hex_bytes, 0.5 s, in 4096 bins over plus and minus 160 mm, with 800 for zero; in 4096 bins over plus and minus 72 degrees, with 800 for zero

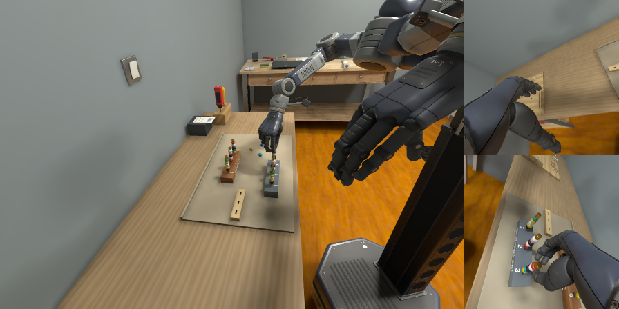R 127 481 762, 1 100 1, -57 1 -82, 16, tips 15 31 124, 24 63 125, 6 62 125, -10 40 66, -22 39 60. L 188 195 260, 0 100 0, 99 0 15, 96, tips 15 12 123, 21 -106 124, 4 -106 125, -13 -107 122, -28 -104 102. Base. Camera 1402, -4 55 84, 100 8 0

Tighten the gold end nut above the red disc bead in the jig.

7F080F7FB7F47FB2BED4D800800800800800800800800800800800800800800800800800800800800800000800800800800800800800800800800800800800800800800800800
